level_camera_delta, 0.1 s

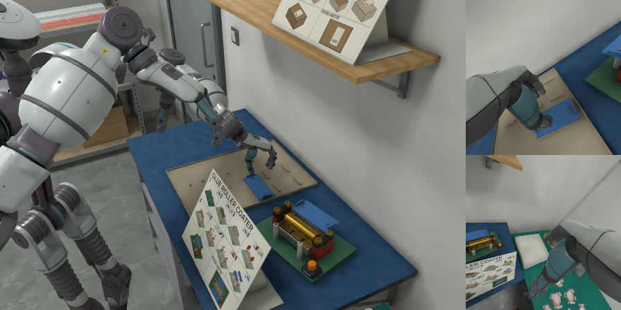R -126 473 810, 0 100 1, 93 0 -38, 119, tips 21 -14 152, 30 130 154, 6 130 155. L 53 999 1387, 1 100 0, -92 1 -40, 59, tips 21 -18 153, 30 -98 154, 6 -98 155. Base. Camera 1118, -3 56 83, 100 6 0

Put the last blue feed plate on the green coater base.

R501499500500500500500 L490520515500501501501t500500500i500500500m500500500 B500500500
